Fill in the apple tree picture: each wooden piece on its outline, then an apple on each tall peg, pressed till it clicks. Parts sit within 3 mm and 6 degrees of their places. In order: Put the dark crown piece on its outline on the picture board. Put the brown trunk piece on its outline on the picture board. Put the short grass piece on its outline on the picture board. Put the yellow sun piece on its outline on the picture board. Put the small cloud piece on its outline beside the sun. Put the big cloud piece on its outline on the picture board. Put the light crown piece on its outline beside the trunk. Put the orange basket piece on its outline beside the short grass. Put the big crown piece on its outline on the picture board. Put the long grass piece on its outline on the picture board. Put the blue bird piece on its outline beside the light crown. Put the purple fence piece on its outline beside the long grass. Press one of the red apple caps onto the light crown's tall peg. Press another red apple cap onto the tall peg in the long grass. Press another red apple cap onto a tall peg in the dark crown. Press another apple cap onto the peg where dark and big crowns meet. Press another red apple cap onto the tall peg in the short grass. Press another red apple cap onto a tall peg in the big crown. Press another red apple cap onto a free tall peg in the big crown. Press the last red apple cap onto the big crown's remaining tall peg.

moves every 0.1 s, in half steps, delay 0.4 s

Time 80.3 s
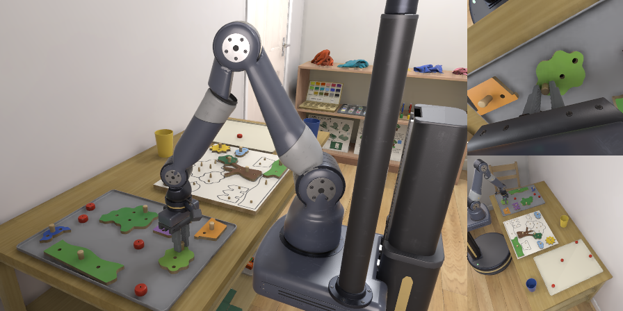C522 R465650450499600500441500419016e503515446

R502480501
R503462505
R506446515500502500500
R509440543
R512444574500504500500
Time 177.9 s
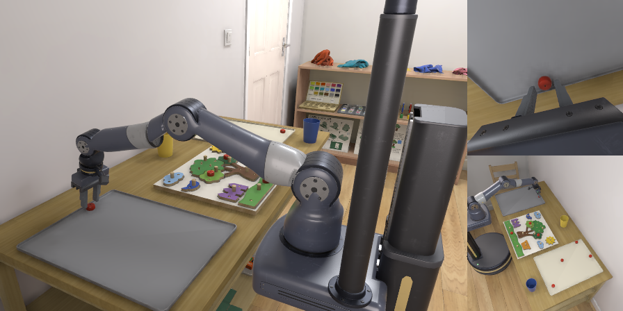C522 R383648506478597512452500412038e471564471

hold
R502498501500498500462
hold
hold
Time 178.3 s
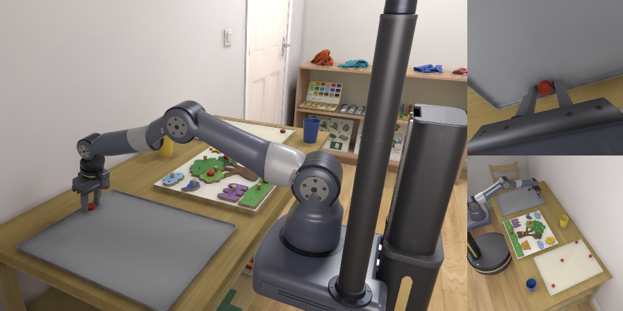C522 R383651506478597512452500412038e470566471

hold
hold
hold
R503490500
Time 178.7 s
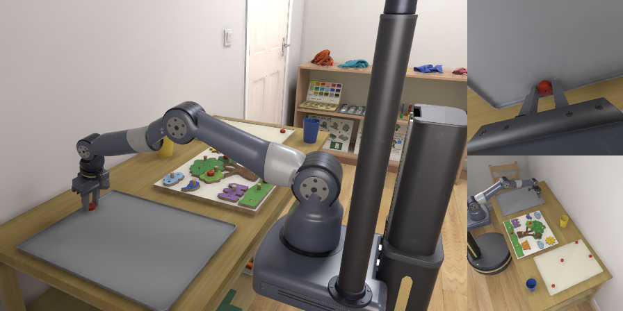C522 R383651506478597512453500412028e470566472

R504480501
R506462502
R512446510
R534438528
R558442546
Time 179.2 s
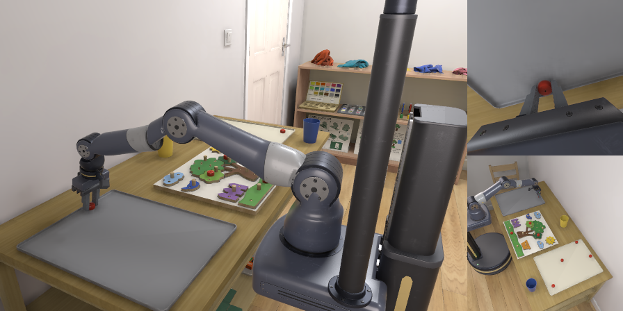C522 R383650506478597512453500412027e470566471

R581456565
R597476578
R602490584
R603496585
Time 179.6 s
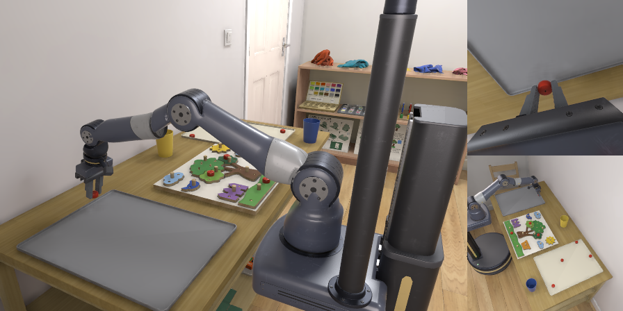C522 R389637512478597512453500412027e476553474

R606500585
R604500584
R602498584
R603498585
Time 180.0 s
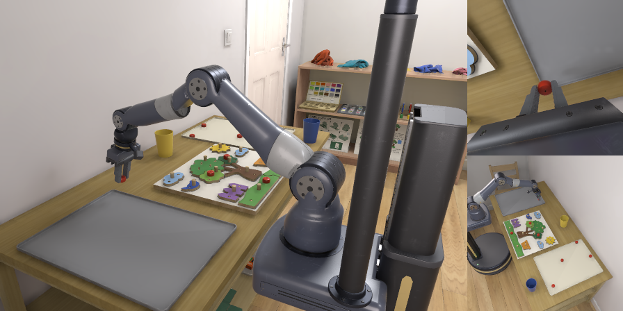C522 R408634527478597512453500412027e485543480

R604498584
R604498584
R600498583
R602498584
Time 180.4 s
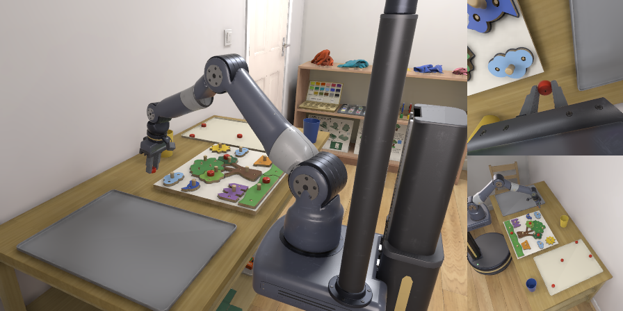C522 R430635546478597512453500412027e497537489

R604498584
R603500583
R599500582
R595504579
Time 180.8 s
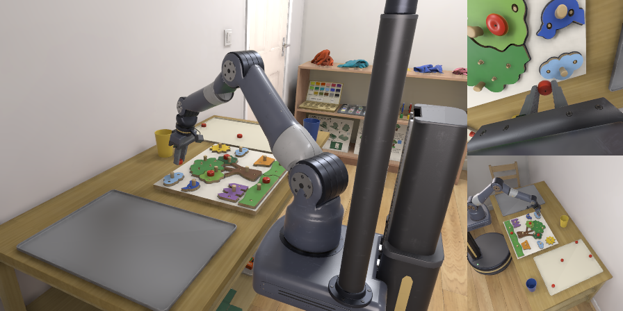C522 R453634565478597512453500412027e508536498

R575518560
R553530540
R525528520
R509518508
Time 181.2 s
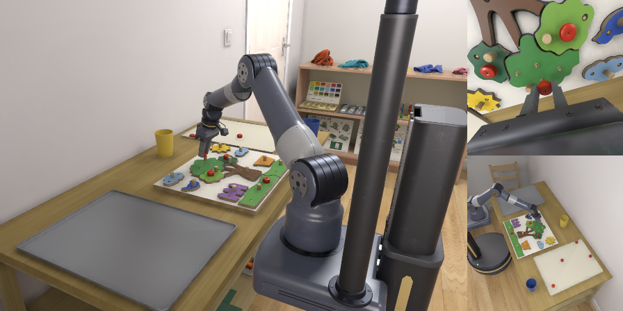C522 R475635583478597512453500412027e519539507

R503508500
R500502497500502500500
R500498497
hold
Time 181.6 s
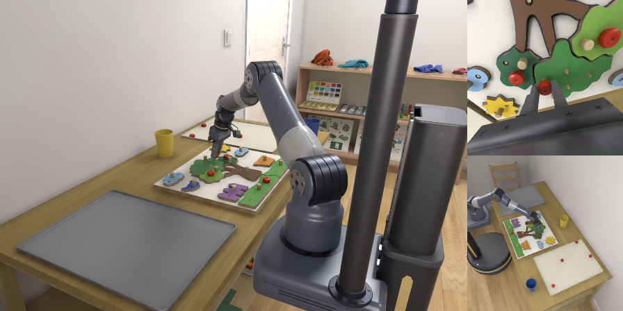C522 R484640591479597512453500412027e524545514

hold
hold
R501498496
R499498494
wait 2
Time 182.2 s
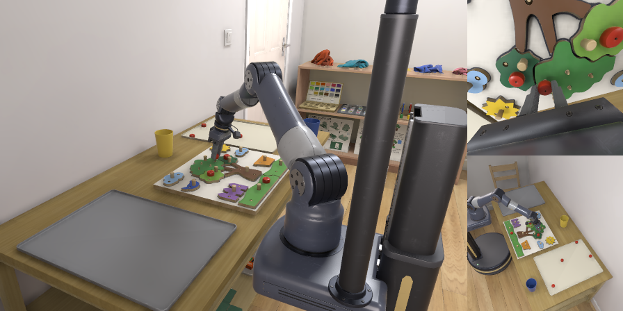C522 R485641591479597512452500412027e524545514

hold
R501500498
R500504500
R500508500
R501508498
R500508497
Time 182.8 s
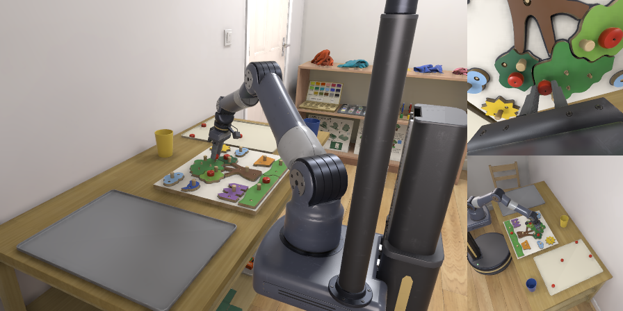C522 R484641591479597512452500412027e524545514

R501510498
R501510498
R501510498
R500512497
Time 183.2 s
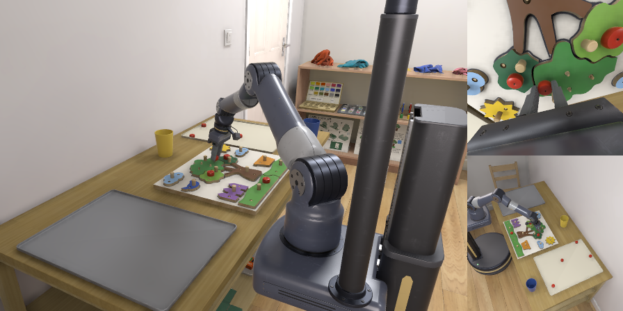C522 R484643591479597512452500412027e524546514

hold
R500512497
hold
hold
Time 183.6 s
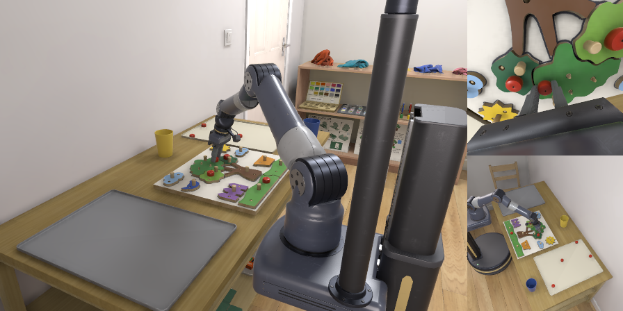C522 R484645591479597512452501412027e524547515

R498506499
R498502499
R498500499
R498500499500500500510
R498500499500500500507
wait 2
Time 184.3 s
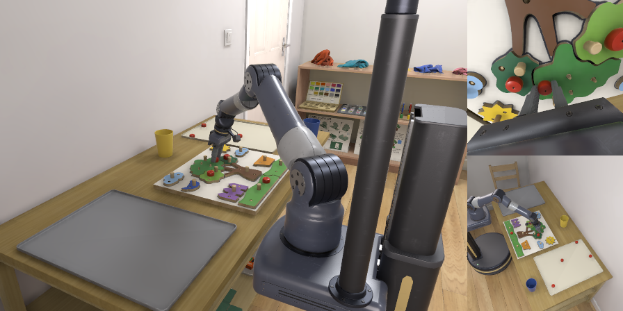C522 R484645591479597512452500412027e524547515

hold
R501490498
R501480498
R501460498
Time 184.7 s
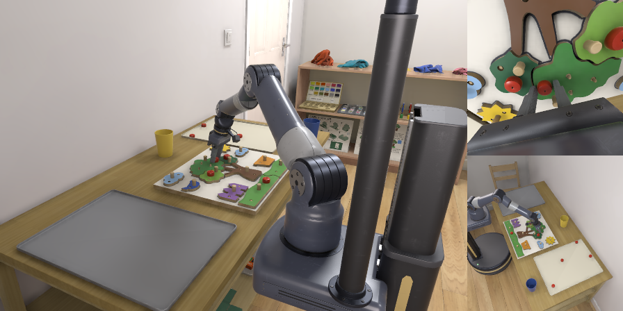C522 R484645591479597512452500412034e523547515

R501448498
R501456498
R501472498
R501488498
hold
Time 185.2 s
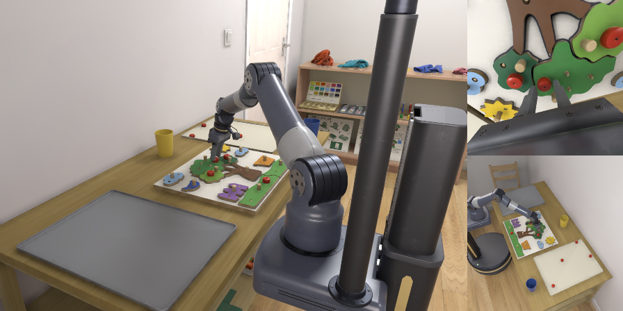C522 R484641591479597512452500412034e524545514

R501498498
hold
hold
B500497500
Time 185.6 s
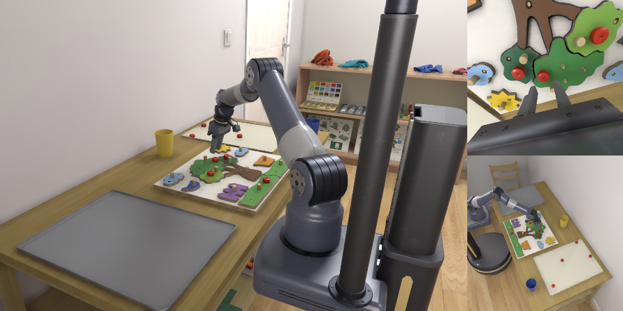C522 R484634591479597512452500412034e525542512

B500492500
B500485500
B500479500
B501472500
B501467500
B501462500
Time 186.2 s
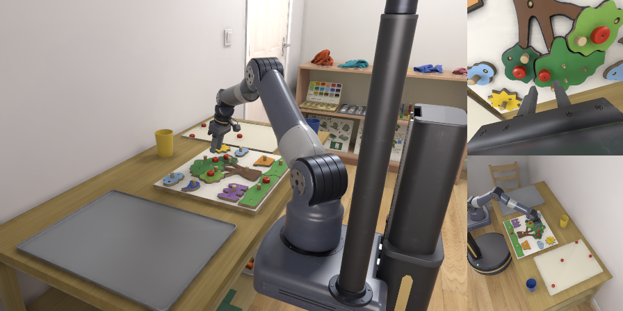C522 R485634592479597512452500412034e525542514

B500457500
B500452501
B501447501
B501444500
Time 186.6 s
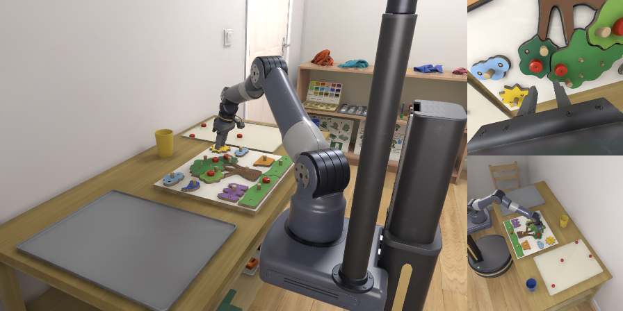C522 R490634602479597512452500412034e530542524

B501439500
B501436500
B501433500
B501430500
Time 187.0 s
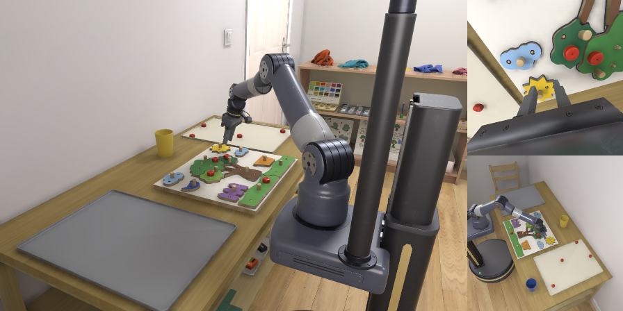C522 R498634621479597512452500412034e539542542

B501430501
B501428501
B501428500
B501426500
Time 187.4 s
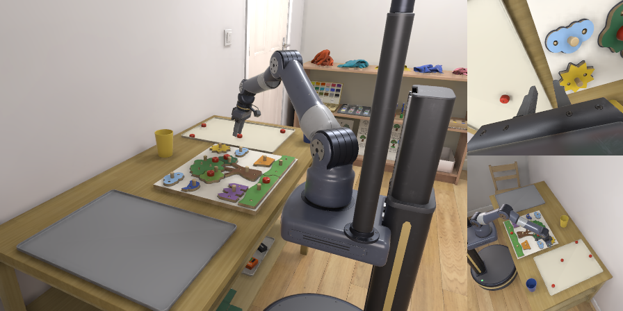C522 R510634646479597512452500412034e550542567

B501425500
B501426500
B501428500
B501432501
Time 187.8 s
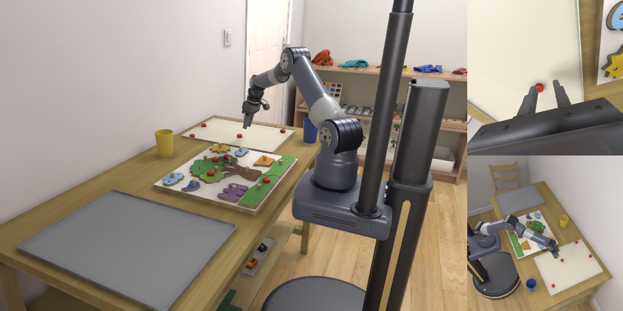C522 R523634673479597512452500412034e564542595

B501434501
B501436500
B501438500
B501441500
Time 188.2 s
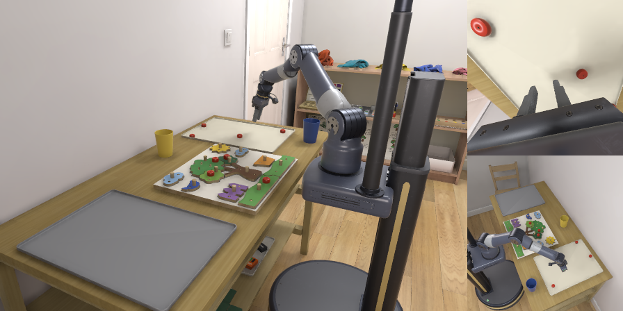C522 R537634703479597512452500412034e577542624

B501446500
B501451500
B501456501
B500461501
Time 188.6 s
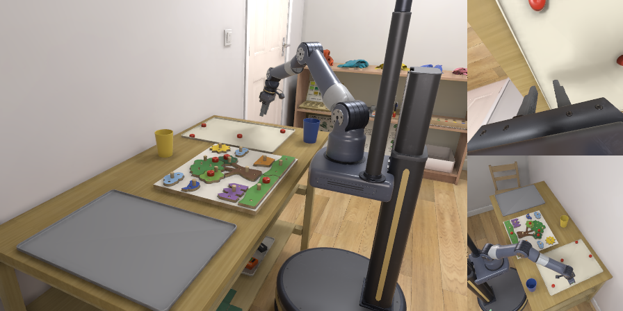C522 R548634728479597512452500412034e589542650

B500466500
B500472500
B501478500
B501483500
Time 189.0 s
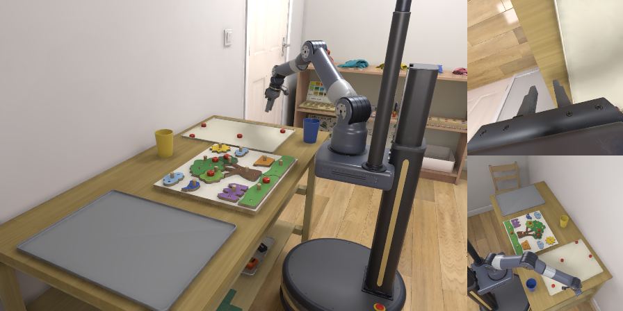C522 R557634748479597512452500412034e598542670

B500489500
hold
hold
hold
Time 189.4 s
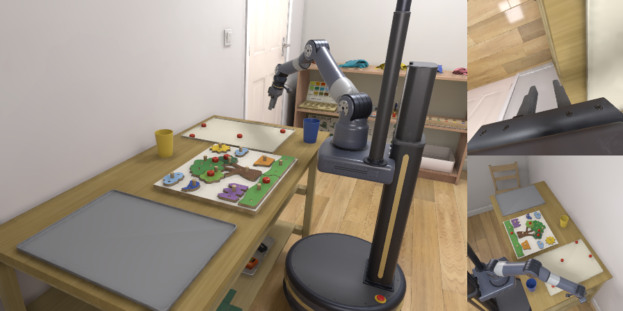C522 R563634760479597512452500412034e604542681

hold
hold
R503498490500498500504
R506498474500492497500
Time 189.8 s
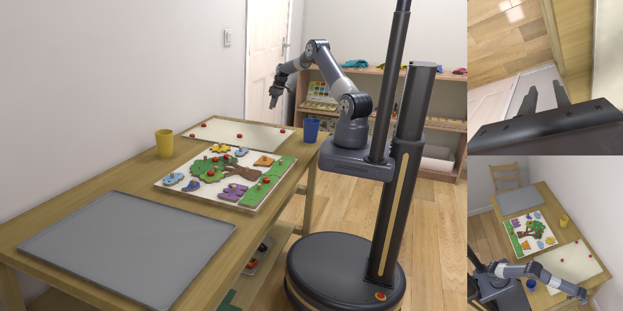C522 R564634762479597512452500412034e605542684

R511496442498482493500
R517496409495470491500
R523496382494462488500
R527500368495458483500
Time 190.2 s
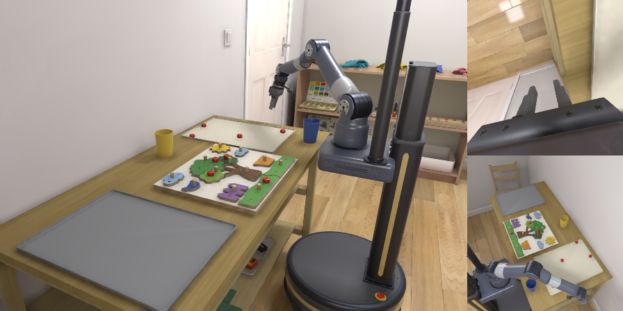C522 R564634761479597511453500412038e605542683

R529504362497456482500
R528512363498454483500
R526528375498458486500
R521540394498466486500
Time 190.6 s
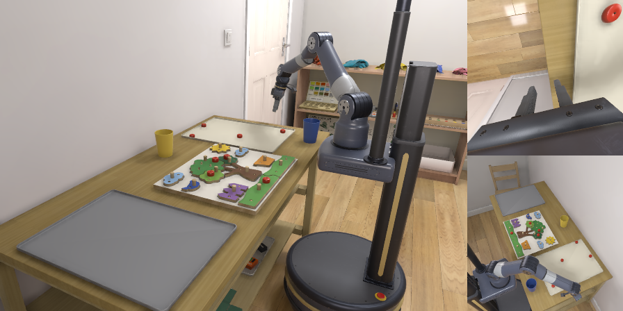C522 R567634744484599505471500404038e606531675

R514536432499478492500
R508522465498488496500
R504510485
hold
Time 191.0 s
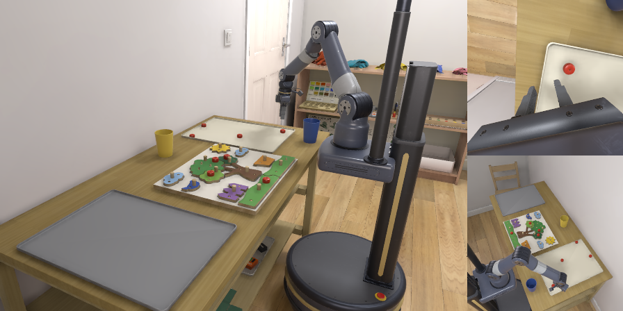C522 R573638715495600501504501400038e606520662

R501500498500500500500
hold
R501500498
R493504492
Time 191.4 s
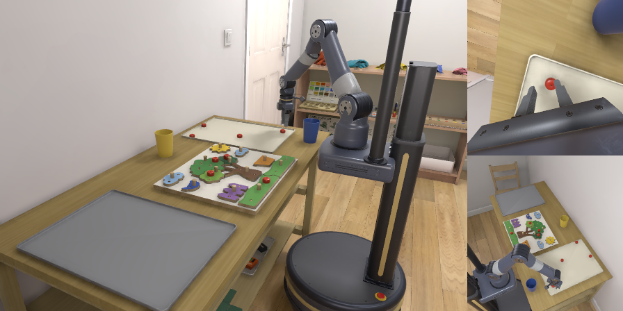C522 R575643705500600500515500401038e604519660

R488512486
R490528484503498500500
R493540489
R495536493
R500522497
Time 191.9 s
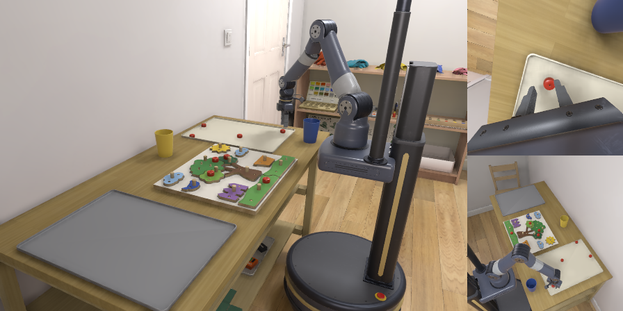C522 R574644704500600500515500401038e603520660

R501508498
hold
hold
R502500501500500500462
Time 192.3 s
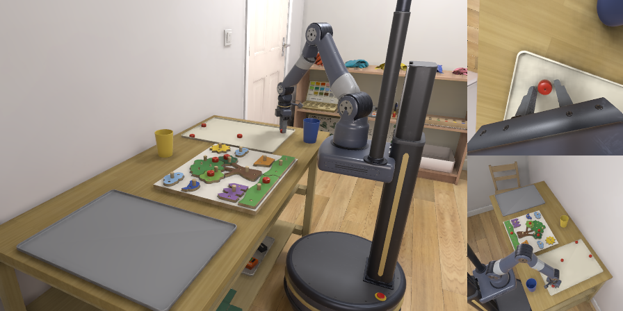C522 R572651702500600501516501401038e600523662

hold
hold
hold
hold
hold
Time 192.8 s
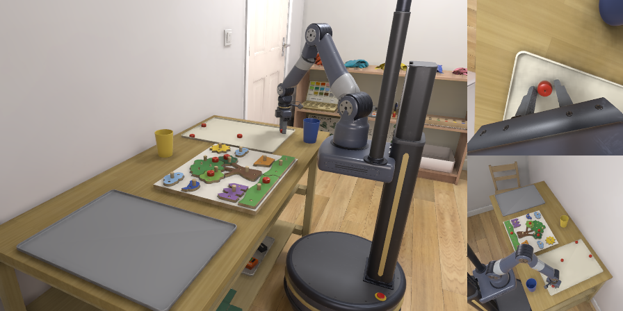C522 R572652702500600501516501401034e599523663

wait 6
R500492500
R500484500
R500466497
R499450489
R491442467
R482444442
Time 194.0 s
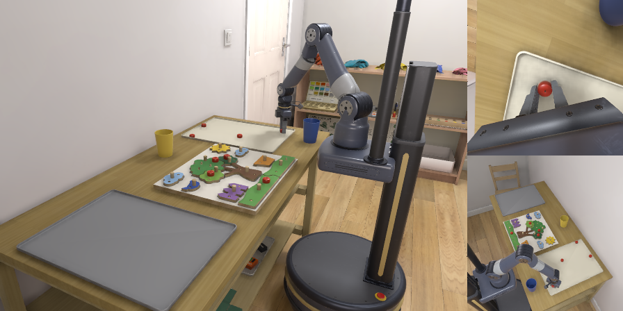C522 R572652702500600501516501401028e599523662

R475458413
R470472391
R471486379
R474496376
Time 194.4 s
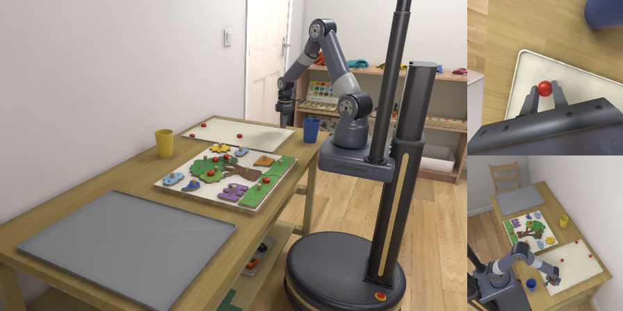C522 R571642699500600501516501401028e602518656

R478500374497500500500
R479500373
R485500375
R488500375
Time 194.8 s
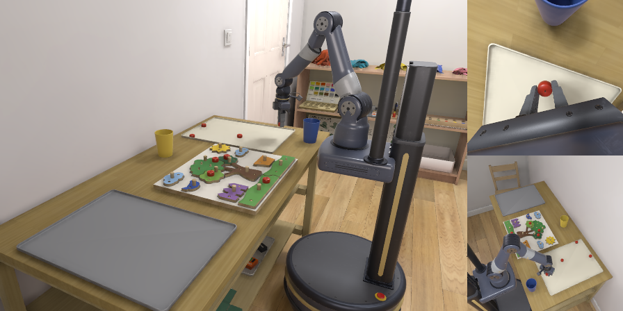C522 R565636678500600502516502401028e603510641

R492500373
R495500373
R499500373
R502500373
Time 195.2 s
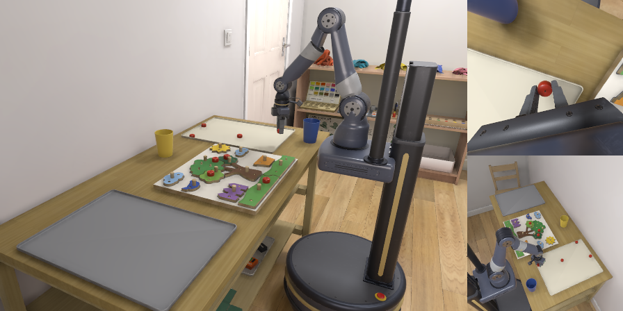C522 R560636650500600501516501401028e603507628

R505502379
R506506387
R506518413
R505530440
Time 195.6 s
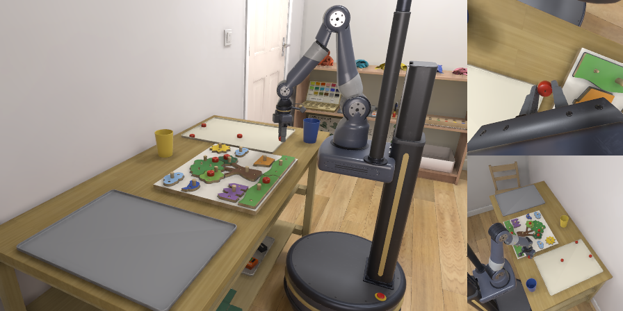C522 R559636622500600501516501401028e604506616

R504528470
R500518490
R500510500
hold
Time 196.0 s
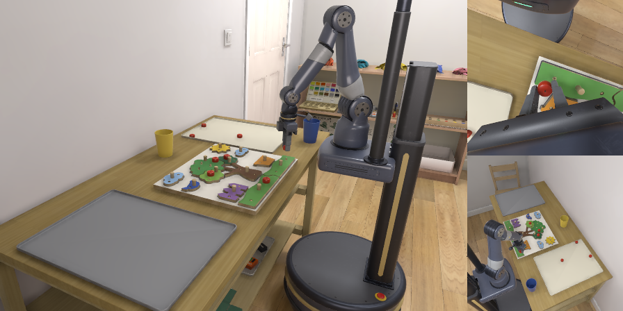C522 R560637599499600501516501401028e603506607

hold
hold
hold
R499504502
